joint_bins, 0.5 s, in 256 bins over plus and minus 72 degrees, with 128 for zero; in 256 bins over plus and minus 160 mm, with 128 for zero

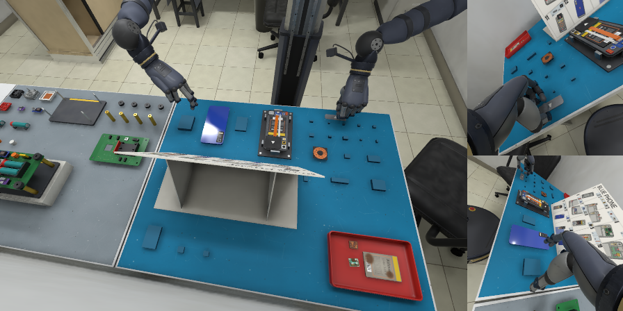R joints -17 53 2 107 85 -69 -68, 353 -332 113, 0 1 -100, 29 96 1, 94, tips 15 -8 124, 24 101 126, 6 102 125, -10 40 66, -21 39 60. L joints -32 44 -42 126 -32 -57 80, 220 186 23, 0 -7 -100, -100 -9 0, 0, tips 18 -37 106, 19 -58 108, 7 -43 74, -10 -40 66, -22 -39 60. Torso joints 843. Base. Camera 803 6 649, -46 -18 -87, -27 96 -5

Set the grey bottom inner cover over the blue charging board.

128 128 128 128 128 128 128 251 128 128 128 128 128 128 128 128 128 128 128 128 128 128 128 128 128 128 128 128 128 128 35 128 136 129 127 121 128 128 128 128 128 128 128 128 128 128 128 128 128 128
